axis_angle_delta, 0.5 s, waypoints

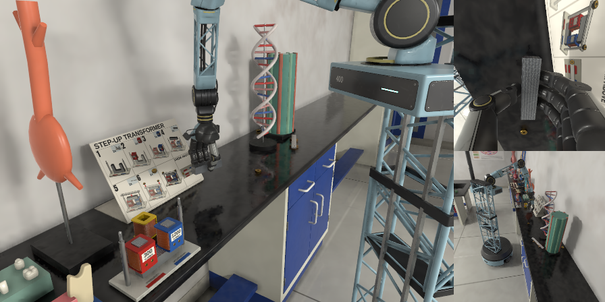R 506 -427 119, 1 0 -100, 49 -87 1, 24, tips 0 -24 176, 30 23 178, 0 23 178, -30 23 178. Base. Camera 631 738 594, -17 -93 -34, -98 18 -2

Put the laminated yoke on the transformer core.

position: 10.9 17.2 3.6; rotation: 0.01 0.01 1.00 8.6; gripper: 0.9; thumb: 0.0 2.3 -1.0; index: 0.0 -1.4 -0.5; middle: 0.0 -1.3 -0.4; ring: 0.0 -1.4 -0.5
base: 0.0 0.0 0.0
